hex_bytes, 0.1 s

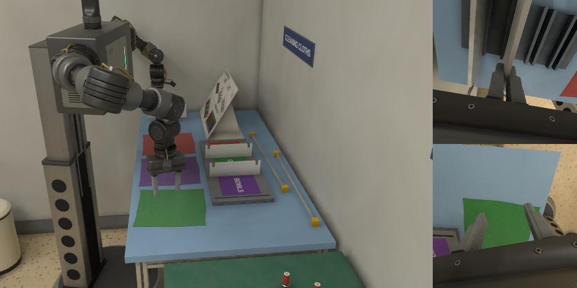R -150 688 1166, -1 100 0, -92 -1 -40, 60. L -307 782 2194, -1 100 0, 11 0 -99, 5. Base. Camera 1662, 0 41 91, 100 -1 0

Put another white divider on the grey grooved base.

80080080080080080074F81283076C800800800FED800800800
